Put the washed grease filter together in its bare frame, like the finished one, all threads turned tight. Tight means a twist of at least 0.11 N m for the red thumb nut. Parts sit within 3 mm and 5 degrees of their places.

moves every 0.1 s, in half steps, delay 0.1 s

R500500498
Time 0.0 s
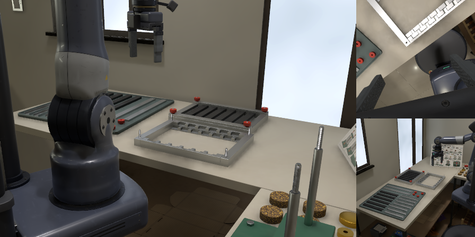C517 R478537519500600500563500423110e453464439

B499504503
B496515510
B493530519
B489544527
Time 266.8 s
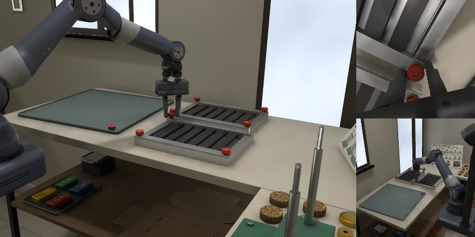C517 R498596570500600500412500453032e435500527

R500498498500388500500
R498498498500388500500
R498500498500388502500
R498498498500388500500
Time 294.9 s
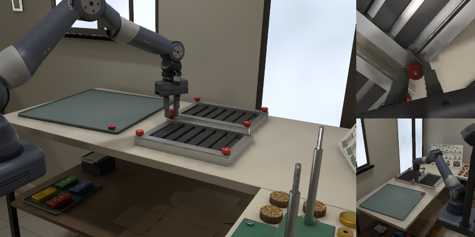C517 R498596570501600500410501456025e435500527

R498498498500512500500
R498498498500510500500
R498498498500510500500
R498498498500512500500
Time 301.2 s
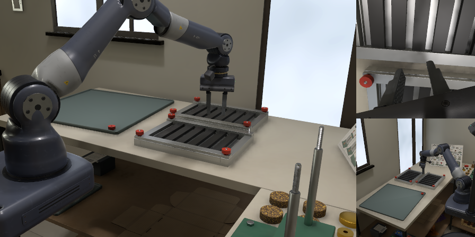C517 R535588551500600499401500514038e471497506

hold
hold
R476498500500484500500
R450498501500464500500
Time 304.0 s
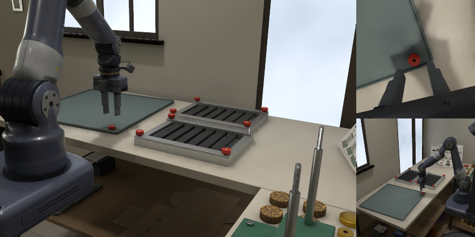C517 R446591556501600500587499450038e426471500

hold
R500498498
hold
R500500500
R502502500
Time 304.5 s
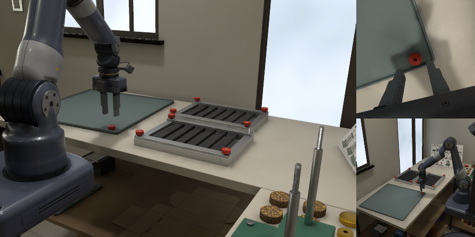C517 R446591556500600500587499450038e426471500

hold
hold
hold
R500526498
R500552498
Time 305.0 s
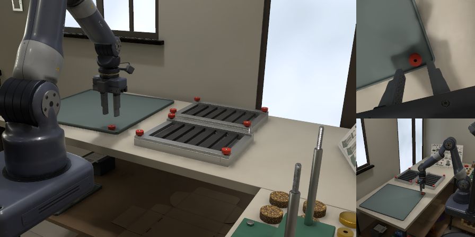C517 R446591556500600500587500450038e427472502

R500558498
R502548498
R502530498
R500514500
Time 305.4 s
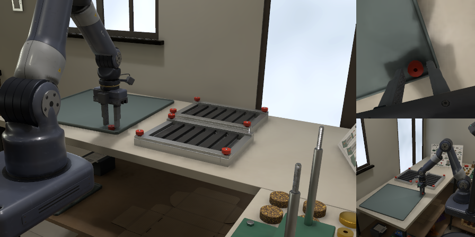C517 R446603556500600499587499450038e430476509

hold
hold
R502498498502500502462
hold
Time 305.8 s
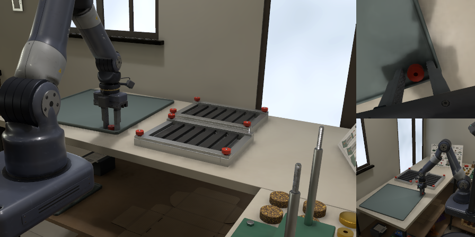C517 R446604556500600500587500450038e430476510

R500498498500500500500
hold
hold
hold
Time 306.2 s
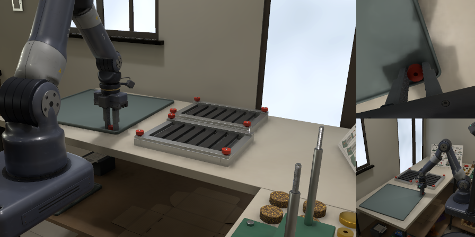C517 R446604556500600500587500450024e430476509

R502478498
R508454496500498500500
R526434492500488500500
R548430490500476500500
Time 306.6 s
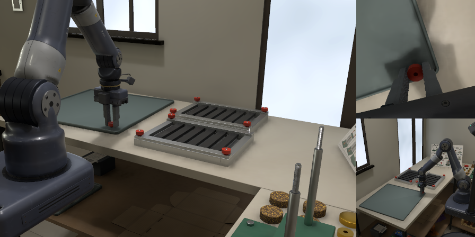C517 R449595555500600500588500453024e429473503

R576448485500462500500
R594472481500454500500
R604490477500448500500
R606498477500444500500
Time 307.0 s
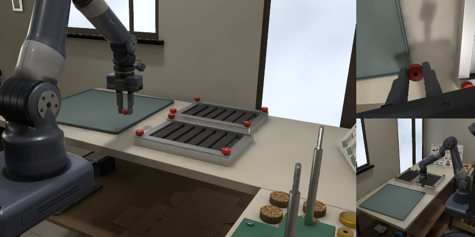C517 R467588552499600500599501484024e435472499

R608500477500440500500
R606500479500438498500
R604500479500436498500
R604500477500434498500
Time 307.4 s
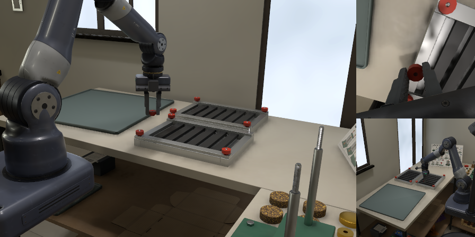C517 R487588548499600500597501523024e446476499

R606500477500434500500
R604500479500436500500
R606500479500436498500
R604500479500438498500
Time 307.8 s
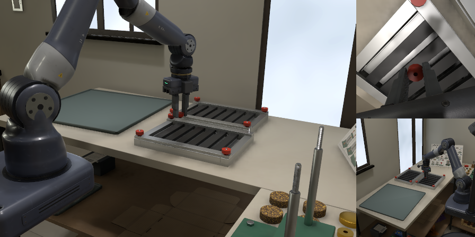C517 R511588544499600500575501566024e458483500

R604500479500440498500
R606500479500440500500
R604498477500444500500
R602500479502448500500
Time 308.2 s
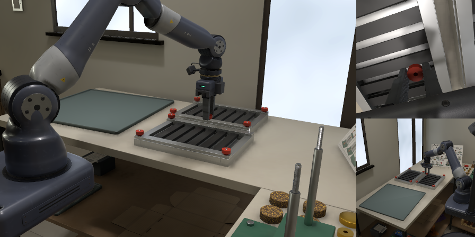C517 R536588539499600499535501594024e472493500

R598502481502456498500
R588506481500468498500
R566510485500482498500
R542514490
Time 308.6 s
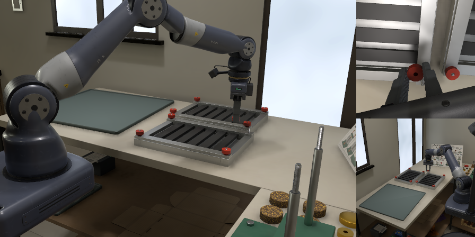C517 R554589536500600500512500599024e483506500

R520508496
hold
hold
hold
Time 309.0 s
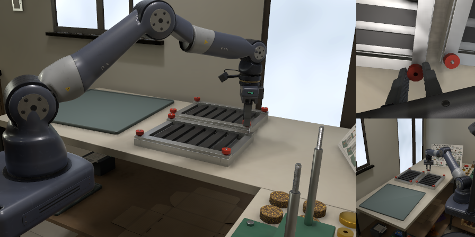C517 R558591535500600500511500599024e485508500

hold
hold
R496498500
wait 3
R500500498
R504502498
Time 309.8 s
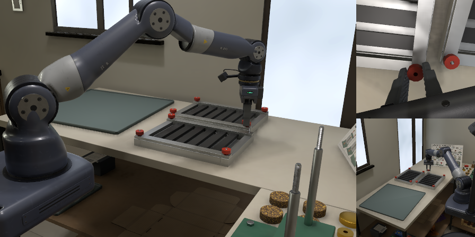C517 R558591535500600500511500599024e485508500

R508502498
R510502498
R510502498
R508504498500502500500
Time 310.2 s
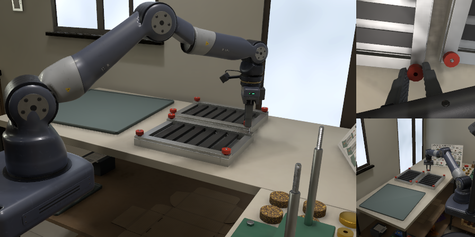C517 R560591535500600500511500599024e486511500

R504506500500514500500
R502508500500526500500
R498510500500530500500
R498514500500530500500
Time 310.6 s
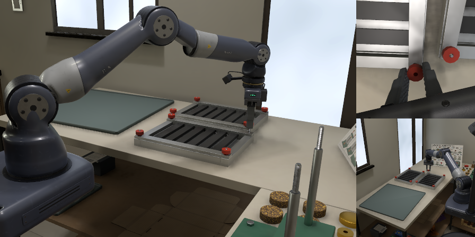C517 R561592535500600500523500597024e487513500

R498518500500530500500
R498514500500532500500
R498510500500530498500
R498506500500520500500
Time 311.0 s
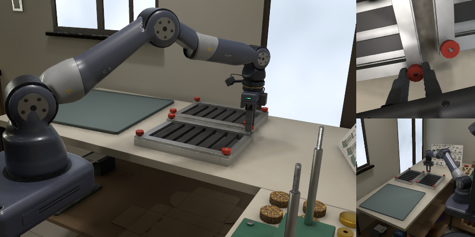C517 R561596535500600499547501588023e488514501

hold
hold
R498502500500542500500
R498502500500584500500
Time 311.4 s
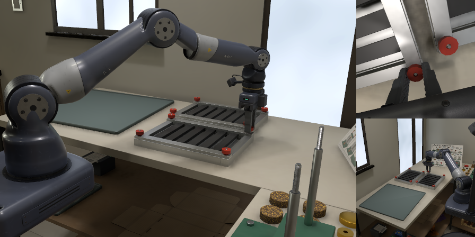C517 R561596535500600499560501580023e488514501

R498502500500602498500
R498502500500604498500
R498502502500602500500
R498500502500604500500
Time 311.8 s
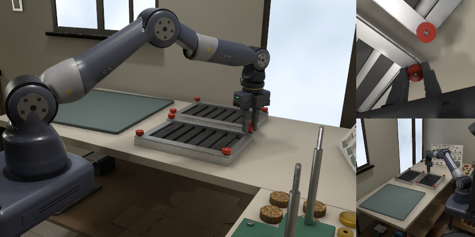C517 R561596535500600500596500526023e488514501

R498500500500606498500
R498500500500606498500
R498500500500604498500
R498500500500604500500
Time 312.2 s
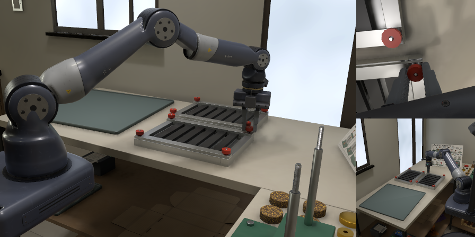C517 R561596535500600500582500443023e488514500

R498500500500604500500
R498500502500604498500
R498500502500602498500
R498500502498602500500
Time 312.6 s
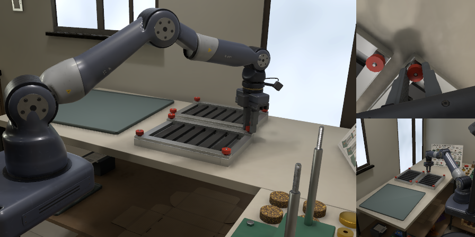C517 R561596535500600500519500402023e488513500

R498500500500604500500
R498500500500604498500
R498500500500604498500
R498500502500604498500
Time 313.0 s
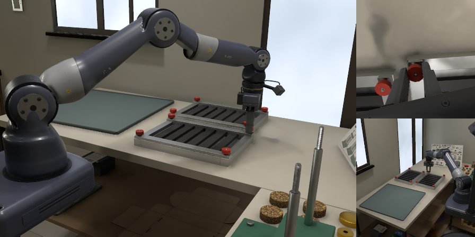C517 R561596535500600500453500411023e488513500

R498500502500604500500
R498500502500604500500
R498500502500604498500
R498500502500604498500
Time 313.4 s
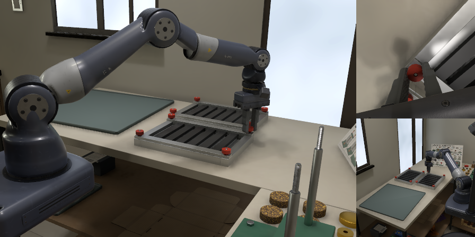C517 R561596535500600500405500469023e488514500

R498500502500604500500
R498500502500602498500
R498500500500602498500
R498500500500596500500
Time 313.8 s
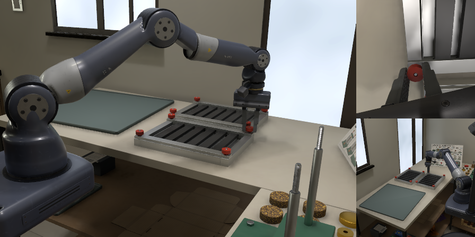C517 R561596535500600500415500552023e488513500

R498500500498562500500
hold
hold
R498500502500500500500
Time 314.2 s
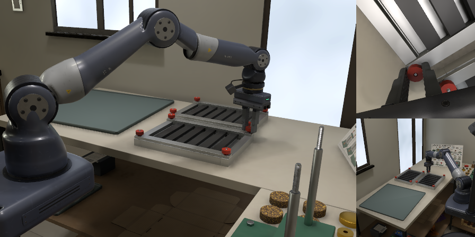C517 R561596535500600500432500574023e488514501

hold
R498498500
hold
hold
hold
R498498500500500500500
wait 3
R498498500500500500510
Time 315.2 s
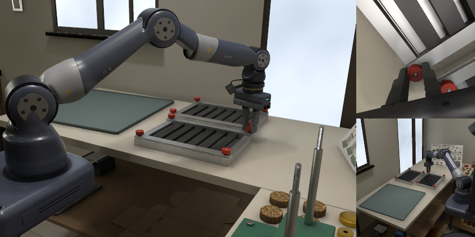C517 R561596535500600500433500574023e488514501

R498498500500500500509
hold
R498498498500470500500
R498498498500426500500
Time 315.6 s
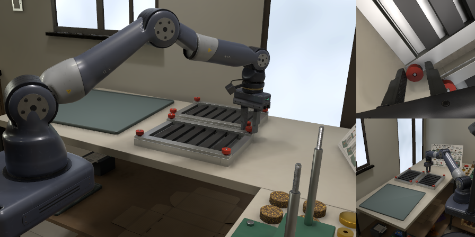C517 R561596535500600500427500568032e488514501

R498498500500398500500
R498500500502388500500
R498500500502386500500
R498498498500390500500
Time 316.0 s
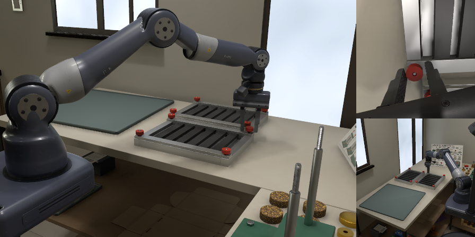C517 R561597535500600500400500495032e488513501

R498498498500388500500
R498498498500388502500
R498498498500390502500
R498498500500388500500
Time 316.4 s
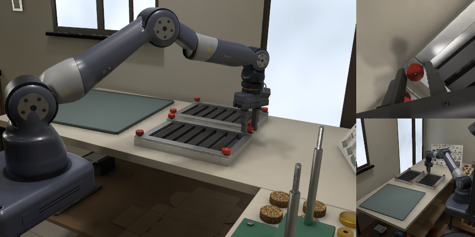C517 R561596535500600500428500431032e488514501

R498498500500388500500
R498498498500388500500
R500498498500388502500
R500498498500388502500
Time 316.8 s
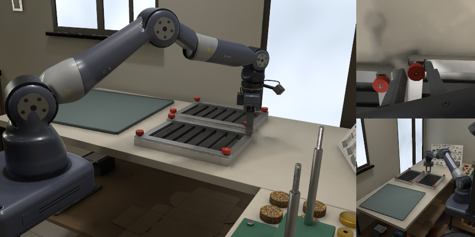C517 R561596535500600500514500401032e488514501

R498500498502390502500
R498498498502388500500
R498496500500388500500
R498498500500388500500
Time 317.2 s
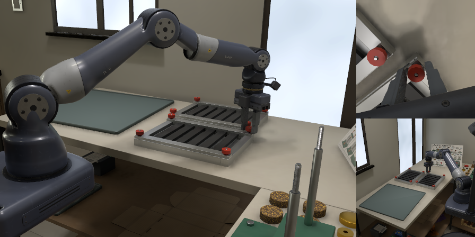C517 R561596535500600500582500443032e488514501

R498498500500388500500
R498498498500388500500
R498498498500388500500
R498498498500390502487
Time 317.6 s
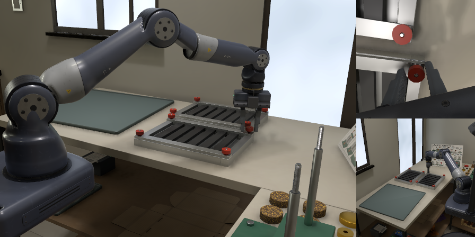C517 R561596535500600500599500513032e488514501

R498498498500448500500
R498498498500534500500
R498498498500592500500
R498498498500610500500
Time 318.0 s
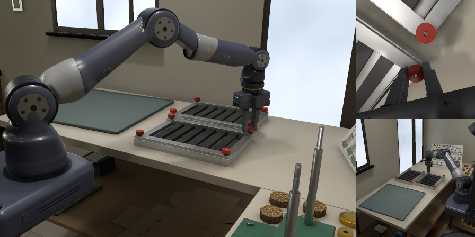C517 R561596535500600500599500516025e488514501

R498498498500614498491
R498498498500614498500
R496498498500612500500
R496498500500612500500
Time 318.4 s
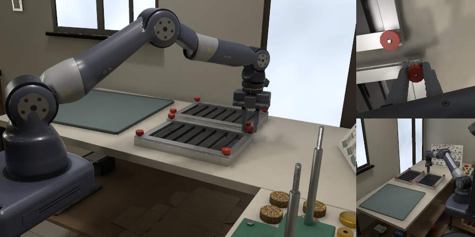C517 R561596535500600500577500437025e488514500

R496498500500610500500
R496498500500612500500
R496498500500614500500
R496498500498612500500
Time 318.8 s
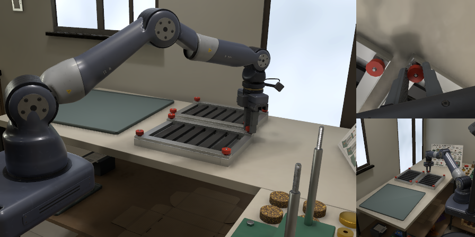C517 R561596535500600500516500401025e488514500

R494498500498612500500
R494498502500612498500
R496498502500610498500
R496498502500610500500
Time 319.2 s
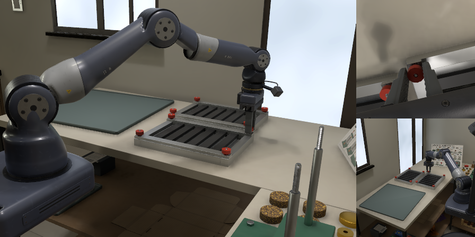C517 R561597535500600499430500428025e488514500

R496498502500612500500
R496498502500614498500
R496498504500612498500
R496498504500610498500
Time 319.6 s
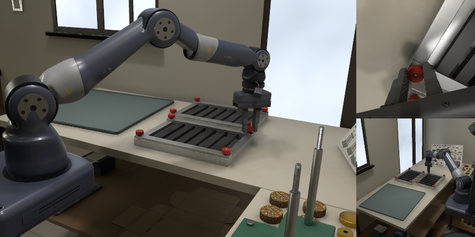C517 R561597535500600499400500494025e488514501

R498498504502612498500
R498498504502612498500
R498498502500582498500
R498498502500538498500
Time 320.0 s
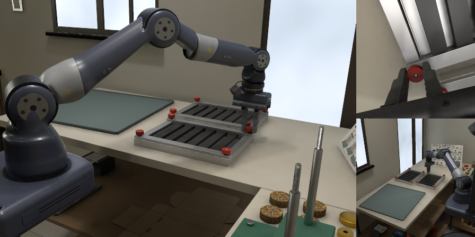C517 R561597535500600500426500567025e488514500

hold
hold
R498498502500454500510
R498498502500406500507
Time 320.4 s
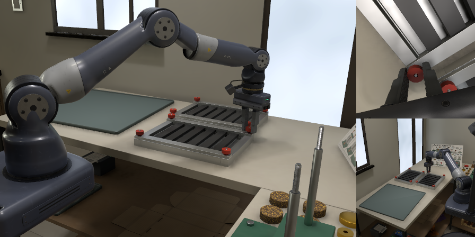C517 R561597535500600499424500565026e488513501

R498498502500388500500
R500498500500388500500
R500498500502386500500
R498498498502388502500
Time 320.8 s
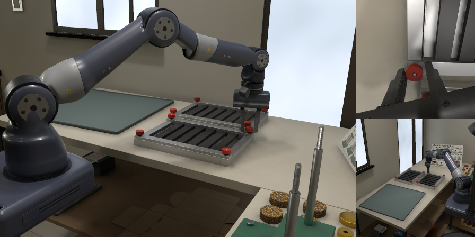C517 R561597535501600500401500487032e488513501

R498498498500388502500
R498498500500390500500
R498498500500390500500
R498496498500388500500
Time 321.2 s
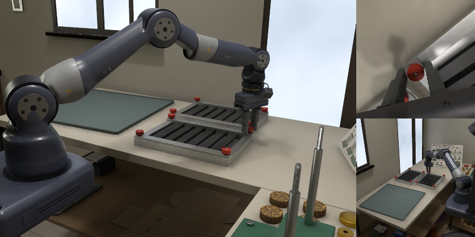C517 R561597535500600500434500425032e488514501

R498498498500388502500
R498498498500388502500
R498500498502388500500
R498498498502390500500
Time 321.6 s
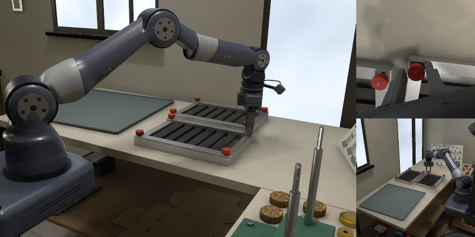C517 R561597535500600500512500401032e488514501

R498496500500388500500
R498498500500388500500
R498498500500390500500
R500498498500388500500
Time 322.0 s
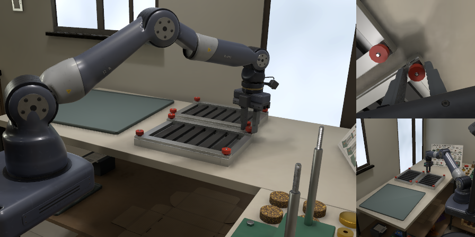C517 R561596535500600500581500442032e488513501

R498498498500388500500
R498500498500390500500
R498498498500388500500
R498498500500388500500
